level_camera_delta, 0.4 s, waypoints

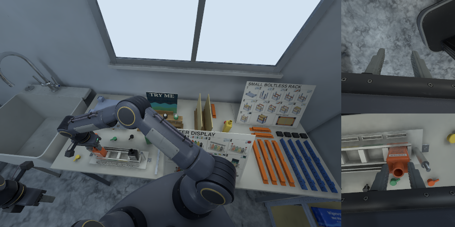R -404 675 287, 0 100 1, -100 0 8, 35. L -500 616 51, 0 100 0, 100 0 -9, 50. Base. Head -25 52. Camera 799, 0 79 61, 100 0 0

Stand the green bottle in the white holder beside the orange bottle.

R548465518500495500519 L500500500500500500500 B500500500 E501500
